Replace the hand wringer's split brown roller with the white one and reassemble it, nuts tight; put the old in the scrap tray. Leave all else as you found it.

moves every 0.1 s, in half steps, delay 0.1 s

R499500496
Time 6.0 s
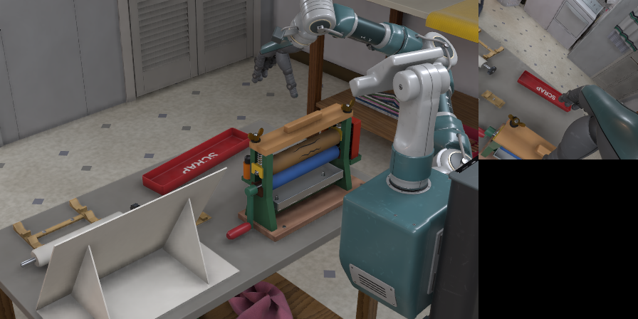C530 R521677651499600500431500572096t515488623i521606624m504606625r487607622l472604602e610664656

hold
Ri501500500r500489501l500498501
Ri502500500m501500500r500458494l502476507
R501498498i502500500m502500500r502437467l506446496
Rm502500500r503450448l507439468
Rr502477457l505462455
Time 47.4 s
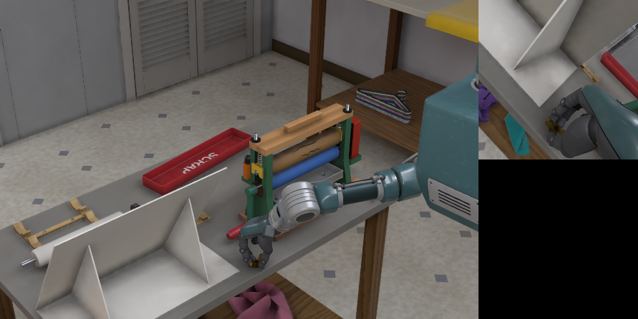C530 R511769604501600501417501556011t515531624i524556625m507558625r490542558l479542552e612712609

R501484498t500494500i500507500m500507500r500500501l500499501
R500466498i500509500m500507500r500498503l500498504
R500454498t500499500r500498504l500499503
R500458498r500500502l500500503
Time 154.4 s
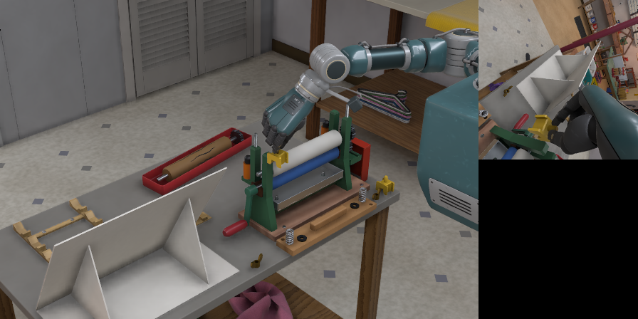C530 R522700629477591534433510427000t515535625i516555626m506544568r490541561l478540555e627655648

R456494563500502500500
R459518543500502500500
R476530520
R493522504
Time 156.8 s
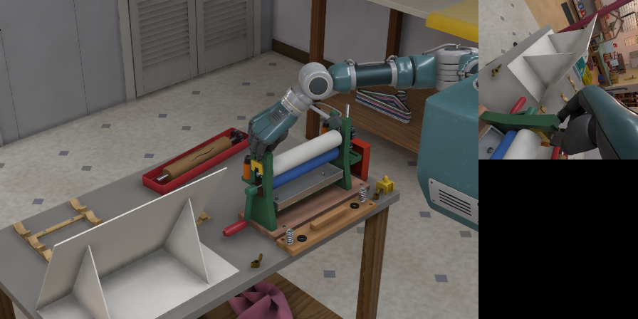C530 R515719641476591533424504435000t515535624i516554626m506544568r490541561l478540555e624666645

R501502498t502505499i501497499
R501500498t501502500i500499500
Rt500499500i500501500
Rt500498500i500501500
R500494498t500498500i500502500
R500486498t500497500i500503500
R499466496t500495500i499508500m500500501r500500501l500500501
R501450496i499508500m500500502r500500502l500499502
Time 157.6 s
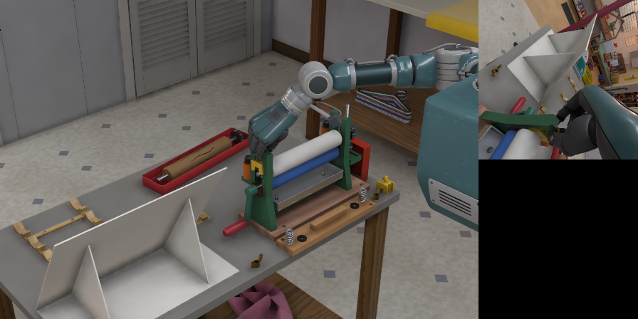C530 R515718641476591533424504435003t514532625i516556626m506544568r490541561l478540555e624665645

R501440496t501498500m500499503l501499503e500468508
R501442496m500499503r500500502l501499503
R499456496m500500502r500500502l500500502
R500472498m500500502l500500502
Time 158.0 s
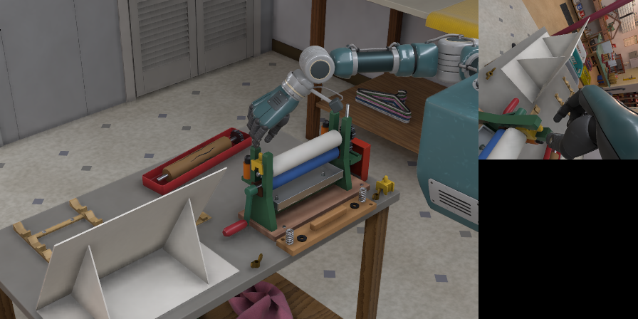C530 R515707641476591533424504435010t515529625i515564626m506543571r490541563l479539558e624660647

R500488498m500500502r500500502
Rm500501502r500499501
Rm500501501
Rr500499501
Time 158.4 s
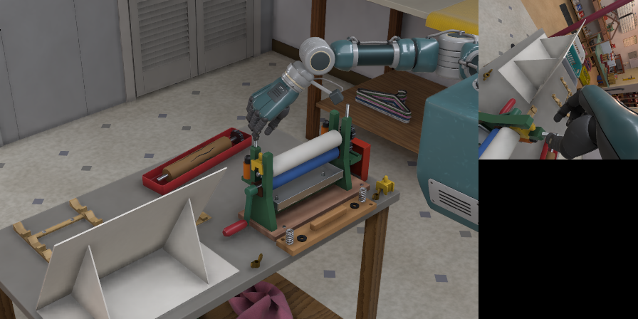C530 R515704641476591533424504435010t515529625i515564626m506544574r491540566l479539560e624658647

hold
R506500499t500496500i500504500
R515506502500500498500t500492500i500508500
R534514512
R555526523498500499500
R576534530495502497500
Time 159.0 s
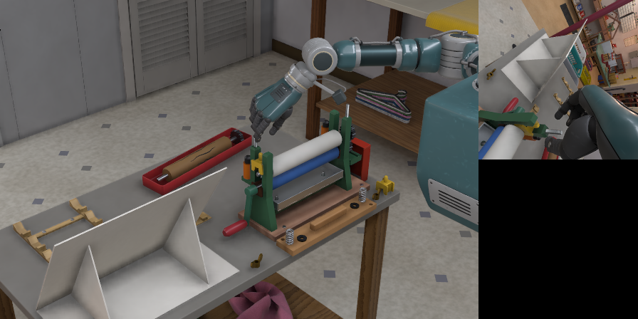C530 R519706643477591533424504435021t515522625i515572626m506544574r491540566l479539560e630660648

R589540535495502497500
R594544538495500495500e583506495
R596548537495500495500
R596546536495500495500
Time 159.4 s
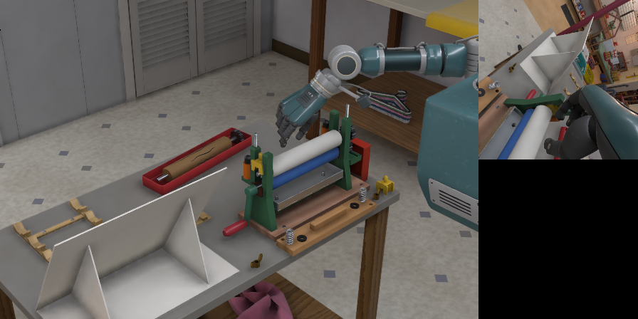C530 R538714650479593529424503435022t515521625i515572626m506544574r491540566l479539560e647661647

R598546535495500495500
R598546537495500495500
R598548537495502495500
R596548537495502497500
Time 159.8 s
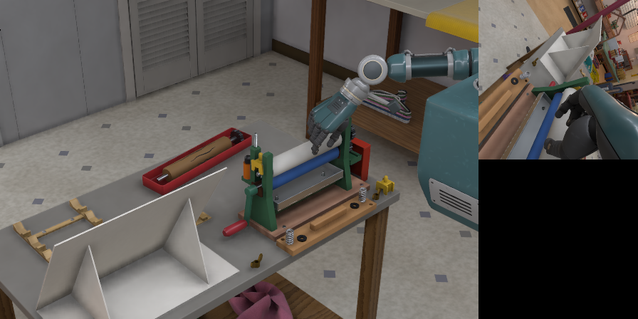C530 R555723657481595526424503435022t515521625i515572626m506544574r491540566l479539560e658662644

R597548539495500497500e555496480
R595548540495500495500e545494482
R593548542495500495500e535496485
R592552545495500495500
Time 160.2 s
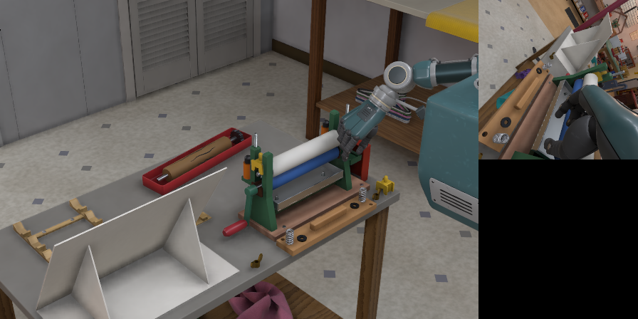C530 R575732665483596522424502435022t515521625i515572626m506544574r491540566l479539560e670662640

R591552549495502495500
R581550550495502495500
R567546551495500497500
R543538547497500497500
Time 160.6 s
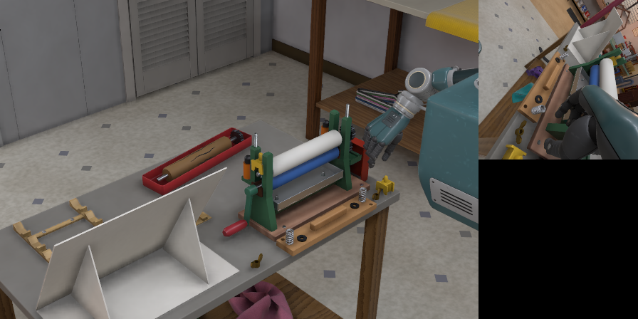C530 R595744676486597518423501436022t515521625i515572626m506544574r491540566l479539560e674664637

R521526536
R507514521500500498500
hold
hold
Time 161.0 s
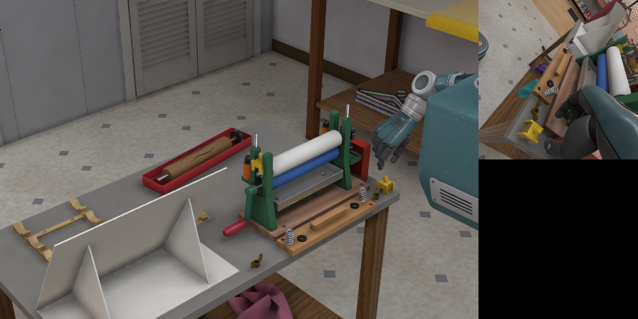C530 R600749683487598516424501436022t515521625i515572626m506544574r491540566l479539560e671667638

hold
hold
R499508496
R499520496
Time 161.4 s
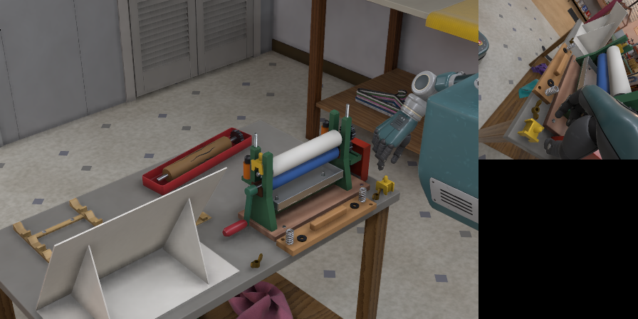C530 R600749683488598516424501436022t515521625i515572626m506544574r491540566l479539560e670667638

R501536496
R501544498500502500500
R501540498e480518503
R499528496
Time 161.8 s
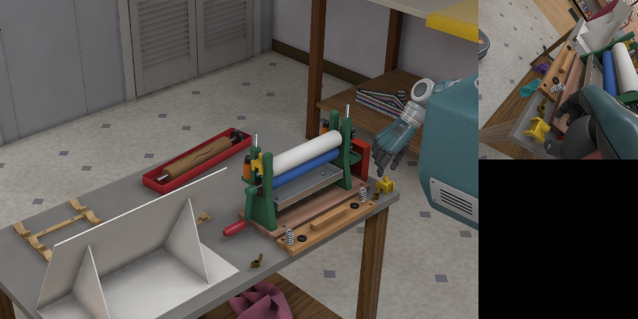C530 R600756683488598516423501436022t515521625i515572626m506544574r491540566l479539560e668671638

R500512498
hold
hold
hold
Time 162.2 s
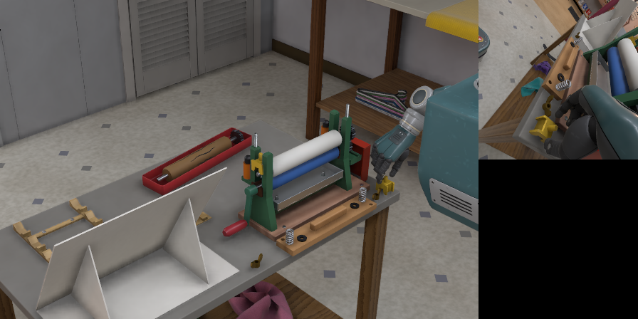C530 R600760683488598516423501436022t515521625i515572626m506544574r491540566l479539560e666672638

Rt500507500i500493500
hold
Rt500507500i500493500
Rt500506500i500493500
Rt500505500i500493500
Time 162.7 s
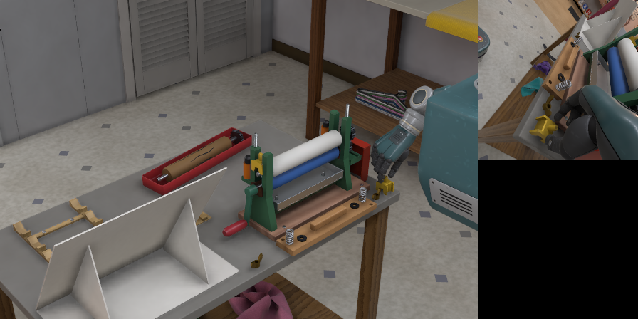C530 R600760683488598516423501436012t515528625i516566626m506544574r491540566l479539560e666672638

Rt500505500i501493500
Rt500505500i501492500
Rt500505500i501493500
Rt500506500i501493499
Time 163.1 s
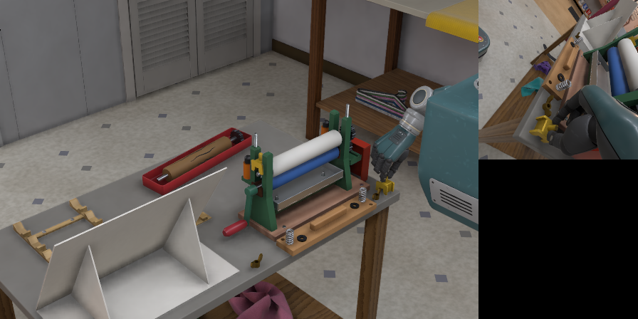C530 R600760683488598516423501436002t515534625i516558626m506544574r491540566l479539560e666672638

Rt500505499i501494498r500500499l500500499
Rt501506498i501493498m500500497r500500497l500500498
Rl500500497
Rt501505498m500500497r500500497
